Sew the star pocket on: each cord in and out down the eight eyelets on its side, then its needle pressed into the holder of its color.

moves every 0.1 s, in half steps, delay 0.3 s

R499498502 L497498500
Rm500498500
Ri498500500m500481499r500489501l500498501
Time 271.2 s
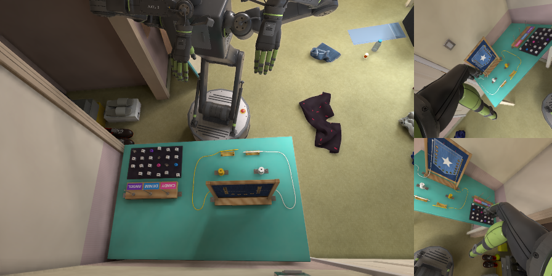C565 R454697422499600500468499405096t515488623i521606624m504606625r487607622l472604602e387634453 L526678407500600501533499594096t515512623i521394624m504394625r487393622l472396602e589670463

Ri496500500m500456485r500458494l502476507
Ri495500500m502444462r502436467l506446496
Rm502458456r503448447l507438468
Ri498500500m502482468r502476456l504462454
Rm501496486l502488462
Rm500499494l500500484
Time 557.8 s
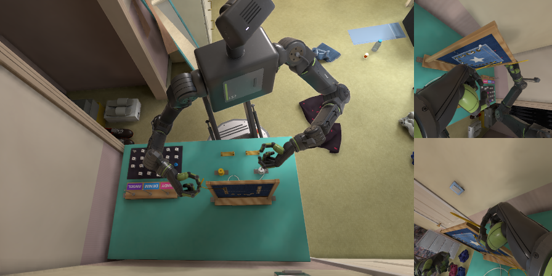C565 R464717303598517500500500400000t517538607i520552609m506545563r490543556l478542551e407757386 L517729334403498526524451584006t518468607i518438608m507457574r490460566l479461559e612744402

R506460502
R503478502
hold
Rt503511494i502489492
hold
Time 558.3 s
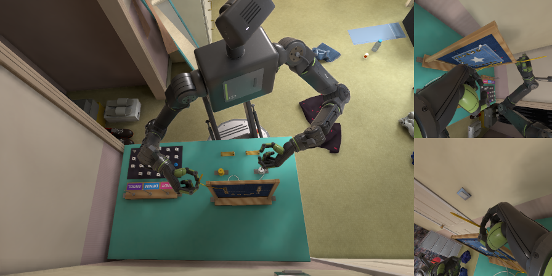C565 R466704303598518500500500400000t517538607i520552609m506545563r490543556l478542551e402752379 L517729334403498526524451584006t518468607i518438608m507457574r490460566l479461559e612744402

hold
hold
hold
hold
hold
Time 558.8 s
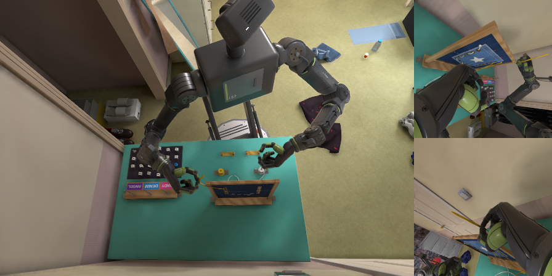C565 R466703303598518500500500400000t517538607i519552609m506545563r490543556l478542551e402752378 L517729334403498526524451584006t518468607i518438608m507457574r490460566l479461559e612744402

hold
hold
hold
hold
hold
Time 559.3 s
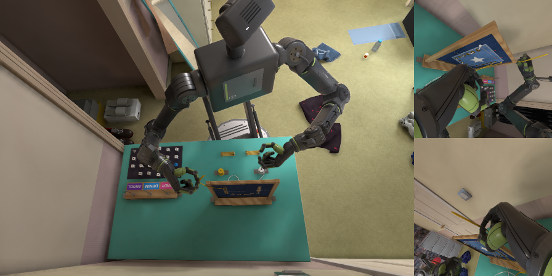C565 R466703303598518500500500400000t517538607i519552609m506545563r490543556l478542551e402752378 L517729334403498526524451584006t518468607i518438608m507457574r490460566l479461559e612744402

R506494499503492495500
R510490497507480490500
R513488495509472487500
R515488493512470487500
R515486493513470485500
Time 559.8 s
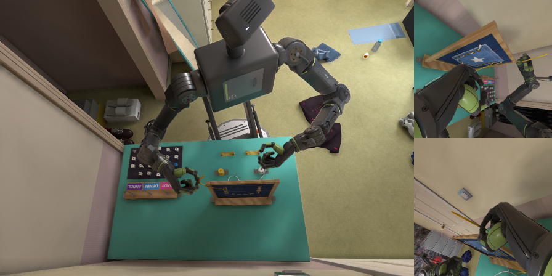C565 R466703303599516502502501400000t517538607i519552609m506545563r490543556l478542551e402751377 L517729334403498526524451584006t518468607i518438608m507457574r490460566l479461559e612744402

R516486494512468484500
R518486496512468484500
R518486496512468487500
R518488496512470487500
R518488496512470487500
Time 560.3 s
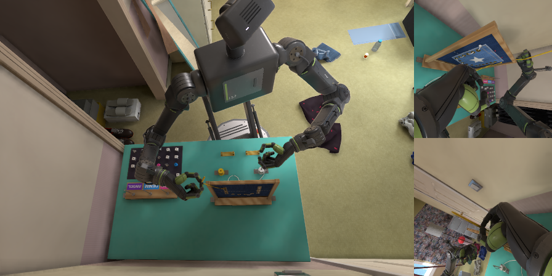C565 R470700302595501531531510405000t517538607i519552609m506545563r490543556l478542551e403749366 L517729334403498526523451584006t518468607i518438608m507457574r490460566l479461559e612744402

R517488497511474488500
R514490498509480491500
R507494500505488493500
hold
hold
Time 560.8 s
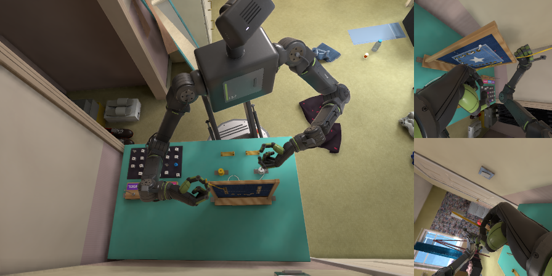C565 R473696301582485556557514419000t517538607i519552609m506545563r490543556l478542551e409747355 L517729334403498526523451584006t518468607i518438608m507457574r490460566l479461559e612744402

hold
hold
R499504504494500498500
R498508506487500493500
R498508506486500492500
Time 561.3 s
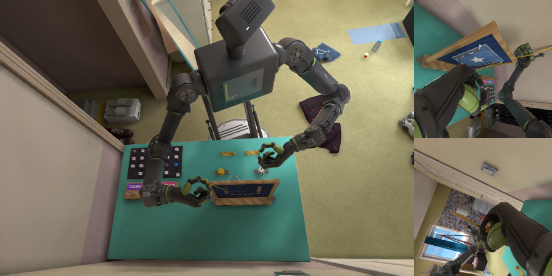C565 R474695301578482560562514423000t517538607i519552609m506545563r490543556l478542551e411747353 L517729334403498526524451584006t518468607i518438608m507457574r490460566l479461559e612744402

R498508506487500493500
R499504509492500497500
R501500513
R501498516
R501500513
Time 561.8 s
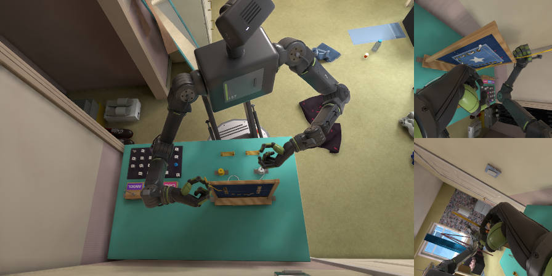C565 R473698301577483561562504422000t517538607i519552609m506545563r490543556l478542551e414750354 L517729334403498526523451584006t518468607i518438608m507457574r490460566l479461559e612744402

R500508510
R501518506499498504500
R499530504500498510500
R498538503501500513500
R498536503501500513500t503510495i503488491
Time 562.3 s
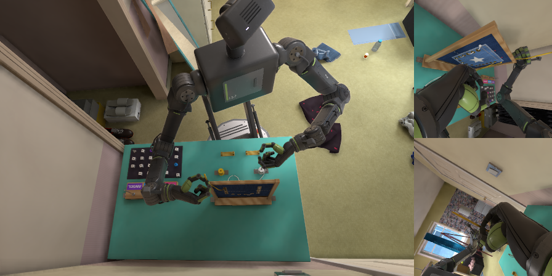C565 R473699304577484561562503422000t517538607i519552609m506545563r490543556l478542551e413751356 L517729334403498526524451584006t518468607i518438608m507457574r490460566l479461559e612744402

R499528504500500510500
R500516503500500507500
hold
hold
hold
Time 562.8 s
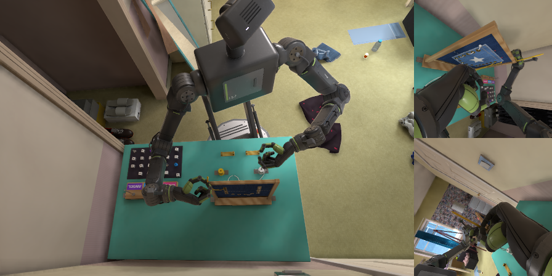C565 R473708304578491562562510422000t518538607i519552609m506545563r490543556l478542551e411751359 L517729334403498526524451584006t518468607i518438608m507457574r490460566l479461559e612744402

hold
hold
Rt499511495
R500496503
R499478502498504499500
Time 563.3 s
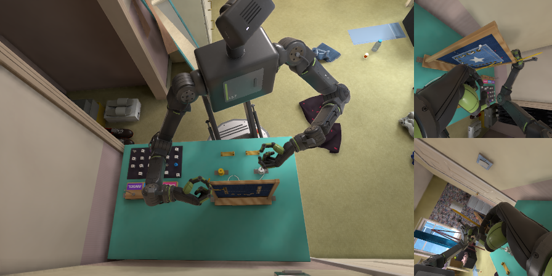C565 R473709304578492562562510422000t520538607i519551608m506545563r490543556l478542551e411751359 L517729334403498526524451584006t518468607i518438608m507457574r490460566l479461559e612744402

R497456498496508499500
R495430497491512499500
R493410495490516497500
R491398496488520496500
R489392495487522498500
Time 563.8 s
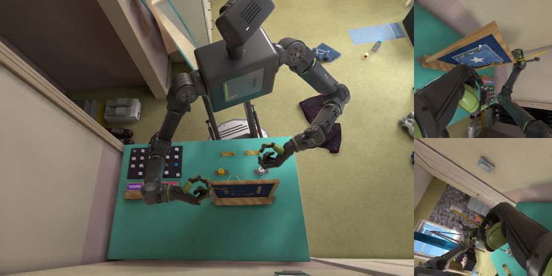C565 R472705303580493559560509420000t520538607i519552609m506545563r490543556l478542551e410749358 L517729334403498526524451584006t518468607i518438608m507457574r490460566l479461559e612744402

R487392493487522498500
R487392493485522497500
R487394493485524497500
R487394493485524497500t498510494
R487394493485524497500
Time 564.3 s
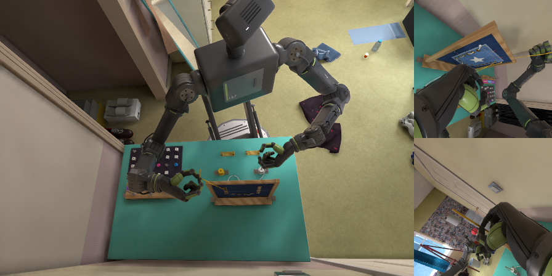C565 R470676301590498543543497410000t520538607i519552609m506545563r490543556l478542551e404737348 L517729334403498526524451584006t518468607i518438608m507457574r490460566l479461559e612744402

R487394493485526497500
R486394495483526496500
R486396495483526496500
R486396495485526497500
R488396496485526497500e494430481
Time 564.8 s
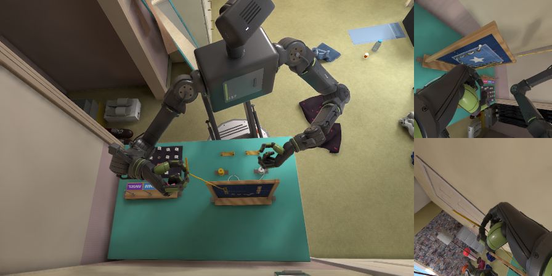C565 R467651298597500523523484404000t519538607i519552609m506545563r490543556l478542551e398723343 L517729334403498526524451584006t518468607i518438608m507457574r490460566l479461559e612744402

R488396496483528496500
R488396496482528497500
R486396495482528497500
R486396495483528496500
R488396496483528496500
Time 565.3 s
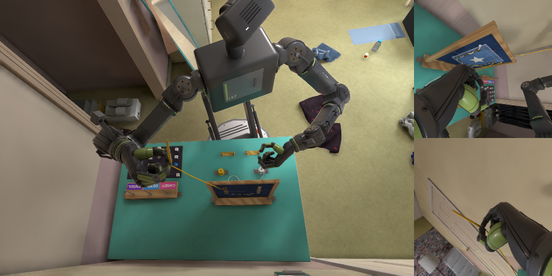C565 R463623295600499499499469405000t519538607i519552609m506545563r490543556l478542551e396703338 L517729334403498526524451584006t518468607i518438608m507457574r490460566l479461559e612744402

R488396496482528497500
R488396496482528497500
R489398495482528497500
R489398495481528496500
R489398495481528496500
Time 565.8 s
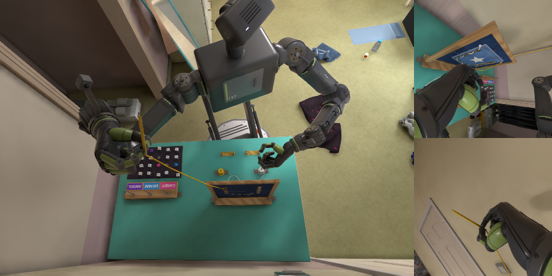C565 R458595291596494474474455415000t519538607i519552609m506545563r490543556l478542551e402684331 L517729334403497526524451584006t518468607i518438608m507457574r490460566l479461559e612744402

R486398495483530496500
R486400495483530496500
R489400495481530496500
R490402493481528496500
R490408493482526497500
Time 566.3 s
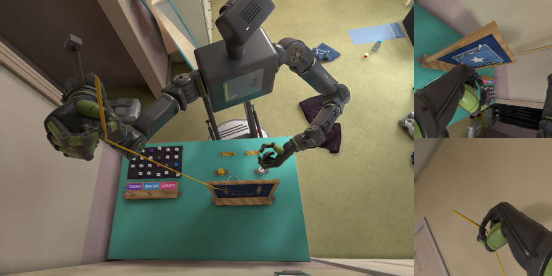C565 R453567288586485451452443433000t519538607i519552609m506545563r490543556l478542551e414665328 L517729334403497526524451584006t518468607i518438608m507457574r490460566l479461559e612744402

R489418495485524497500
R492438497488520496500
R496460499492514497500
R497480498
hold
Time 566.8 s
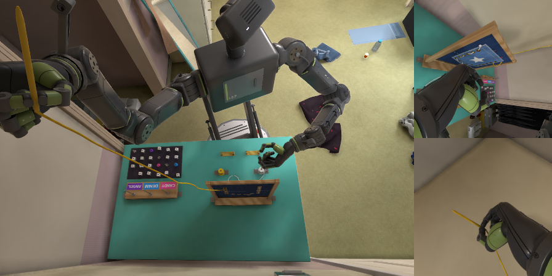C565 R449541285571474435437435457000t519538607i519552609m506545563r490543556l478542551e426646333 L517729334403497526524451584006t518468607i518438608m507457574r490460566l479461559e612744402

R499498502498500499500t498510495i503488490
hold
hold
hold
hold
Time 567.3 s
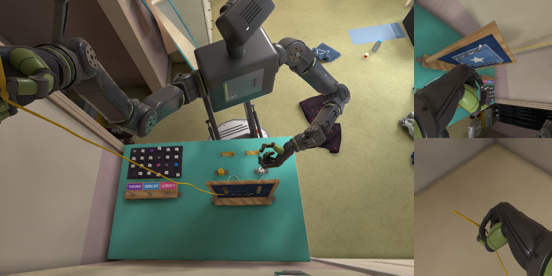C565 R448536284567470432434435463000t519538607i519552609m506545563r490543556l478542551e429642335 L517729334403497526524451584006t518468607i518438608m507457574r490460566l479461559e612744402

hold
R500492503
R499488502
R499486504
R501486506
